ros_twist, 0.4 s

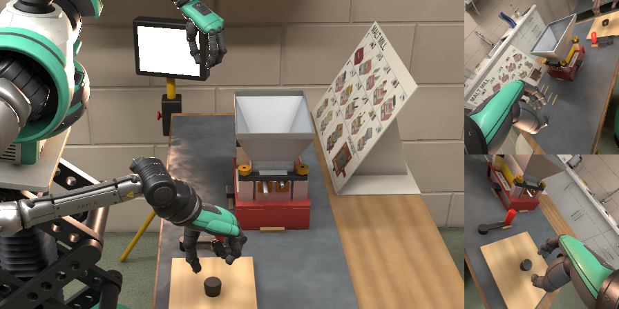R 388 -348 104, 0 -2 -100, 87 49 -1, 44, tips 15 18 124, 24 77 125, 7 77 125, -10 40 66, -21 39 60. L 377 244 236, -1 -1 -100, -82 57 0, 20, tips 15 -29 124, 23 -65 125, 6 -64 125, -10 -41 66, -21 -39 59. Base. Camera 386 -1327 858, 3 87 -49, 100 -3 0

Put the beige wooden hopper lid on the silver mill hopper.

right_twist: {linear: {x: 0.004, y: -0.002, z: -0.062}, angular: {x: 0.02, y: 0.01, z: 0.00}}
right_gripper: {position: 0.044}
right_thumb: {thumb_x: 0.000, thumb_y: 0.000, thumb_z: 0.000}
right_index: {index_x: 0.000, index_y: 0.000, index_z: 0.000}
right_middle: {middle_x: 0.000, middle_y: 0.000, middle_z: 0.000}
right_ring: {ring_x: 0.000, ring_y: 0.000, ring_z: 0.000}
right_little: {little_x: 0.000, little_y: 0.000, little_z: 0.000}
left_twist: {linear: {x: 0.000, y: 0.000, z: 0.000}, angular: {x: 0.00, y: 0.00, z: 0.00}}
left_gripper: {position: 0.020}
left_thumb: {thumb_x: 0.000, thumb_y: 0.000, thumb_z: 0.000}
left_index: {index_x: 0.000, index_y: 0.000, index_z: 0.000}
left_middle: {middle_x: 0.000, middle_y: 0.000, middle_z: 0.000}
left_ring: {ring_x: 0.000, ring_y: 0.000, ring_z: 0.000}
left_little: {little_x: 0.000, little_y: 0.000, little_z: 0.000}
cmd_vel: {linear: {x: 0.000, y: 0.000}, angular: {z: 0.000}}
